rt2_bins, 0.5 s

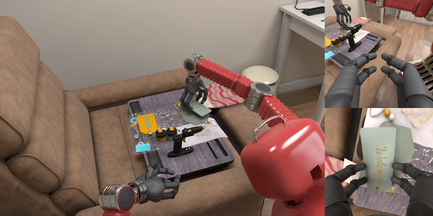R 730 -565 106, 0 0 -100, 40 92 0, 54, tips 18 -34 136, 18 36 136, -18 36 137, -18 -35 136. L 559 -16 229, -23 -84 -50, -96 26 0, 9, tips 18 13 146, 18 -13 147, -18 -13 147, -18 13 147. Camera 237 512 990, 43 -67 -60, -87 -49 -7

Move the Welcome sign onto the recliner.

0 110 141 181 128 128 109 176 128 128 128 128 128 128 128 128 128 128 128 128 128 128 128 128 128 128 236 128 128 128 128 128 128 128 128 128 128 128 128
